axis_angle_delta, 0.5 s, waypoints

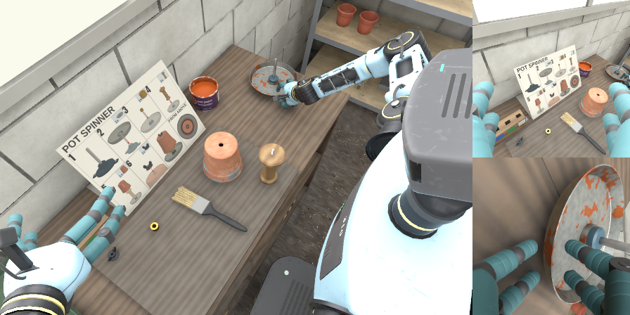R 434 -591 30, 51 -46 -73, 54 -49 69, 26, tips 19 -21 131, 19 21 131, -19 21 131, -19 -20 131. L 488 228 517, 59 -68 -43, -72 -69 9, 112, tips 19 66 131, 19 -66 131, -19 -66 131, -19 66 131. Base. Camera 198 257 935, 25 -47 -85, -89 -46 -1

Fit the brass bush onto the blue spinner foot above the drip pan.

right position: -1.4 2.9 5.4; rotation: 0.99 -0.14 0.00 1.2; gripper: 3.8; thumb: 0.0 -0.6 0.0; index: 0.0 0.6 0.0; middle: 0.0 0.6 0.0; ring: 0.0 -0.6 0.0
left position: 0.0 0.0 0.0
base: 0.0 0.0 0.0
